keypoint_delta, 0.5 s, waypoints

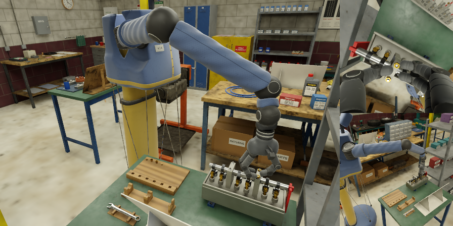R 339 586 693, 0 100 0, -100 0 6, 13, tips 0 -19 159, 15 18 161, -15 16 160. Camera 763, -1 41 91, 100 2 0

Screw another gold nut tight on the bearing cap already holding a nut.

R494500498483500517519501484t500505499i500494499m500493500
